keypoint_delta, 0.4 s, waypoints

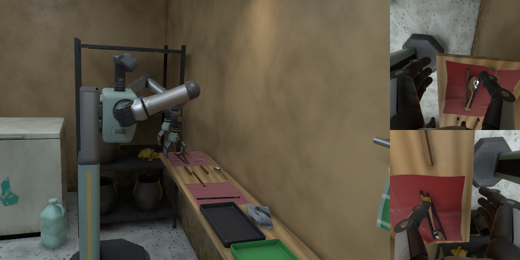R -88 627 1975, 0 100 0, -95 0 -31, 96, tips 0 -60 145, 23 54 146, 0 54 146, -23 54 146. L -151 616 2205, 0 100 0, 95 0 30, 96, tips 0 60 145, 23 -54 146, 0 -54 146, -23 -55 147. Base. Camera 691, 1 23 97, 100 -6 0

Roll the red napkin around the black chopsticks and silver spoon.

R500504501487500495512500504t500507500i500494500m500494500r500494500 L502508486488499495513499503t500493499i500506500m500507500r500508500 B500500500
